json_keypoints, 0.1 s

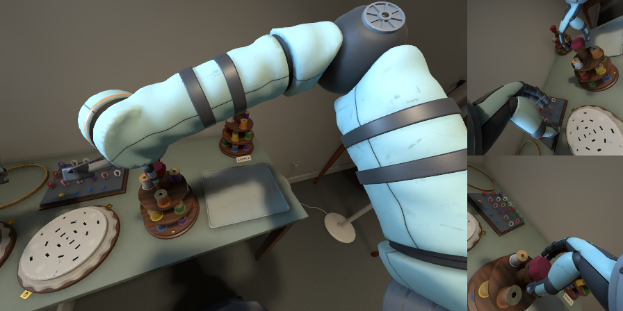R 486 45 224, 0 0 -100, 100 6 0, 55, tips 13 5 105, 20 73 106, 5 73 106. L 466 295 272, 0 -1 -100, -82 57 -1, 39, tips 12 -13 104, 20 -65 105, 5 -65 105. Base. Head -20 31. Camera 211 -28 520, 65 -29 -71, -33 -94 9
{"right": {"points": [486.8, 45.4, 343.6, 448.9, 43.0, 223.8, 523.7, 47.2, 223.5], "thumb": [12.5, 5.5, 104.6], "index": [20.1, 72.7, 105.6], "middle": [5.0, 73.2, 105.7]}, "left": {"points": [465.8, 296.1, 391.8, 441.6, 311.7, 271.6, 489.9, 278.2, 271.9], "thumb": [12.4, -13.5, 104.2], "index": [20.1, -65.0, 105.4], "middle": [5.4, -64.9, 105.2]}, "base": [0.0, 0.0, 0.000], "head": [-0.346, 0.546]}

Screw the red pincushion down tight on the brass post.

{"right": {"points": [487.5, 43.9, 342.9, 454.5, 25.2, 223.0, 519.9, 62.9, 222.8], "thumb": [12.2, 4.8, 104.6], "middle": [5.5, 73.1, 105.7]}, "left": {"points": [466.1, 295.8, 391.7, 441.5, 311.8, 271.6, 490.4, 277.9, 271.8], "thumb": [12.5, -13.5, 104.2], "index": [20.1, -65.6, 105.4], "middle": [5.4, -64.6, 105.1]}, "base": [0.0, -0.1, 0.000]}
